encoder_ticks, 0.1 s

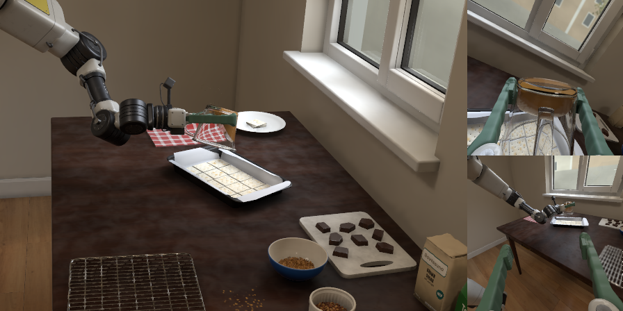R joints 48 52 -28 130 -43 16 -131, 422 -83 292, 7 98 -17, 99 -5 11, 124. L joints 57 50 -64 88 73 -48 56, 677 622 183, 74 67 -3, 64 -70 30, 105. Torso joints 425. Camera 1495 -806 794, -44 80 -40, 86 51 6
2596,2644,1731,3527,1561,2232,556,124,2697,2622,1322,3045,2884,1504,2685,105,425

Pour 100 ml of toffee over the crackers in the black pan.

2594,2645,1732,3528,1562,2233,555,124,2698,2623,1323,3050,2886,1502,2681,96,425
